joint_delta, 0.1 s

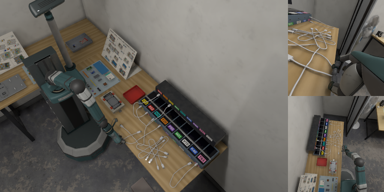R joints -13 60 102 -25 37, 638 170 0, 10 39 -91, 97 -26 -1, 0, tips 20 37 107, 24 49 108, 7 45 63. Torso joints 711. Base. Camera 1367 -139 1703, -46 34 -82, 63 78 -3

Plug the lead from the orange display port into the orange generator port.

Rt498495499i495510500m499498507 B500500500
